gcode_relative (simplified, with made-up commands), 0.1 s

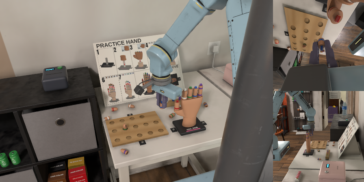R 432 90 138, 1 0 -100, -89 -45 -1, 14. Base. Camera -216 359 608, 83 -23 -51, -28 -96 -3

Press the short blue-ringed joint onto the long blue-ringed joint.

G91 G1 X-0.5 Y-9.3 Z20.9 A0.0 B-0.1 C-1.0 S9.0
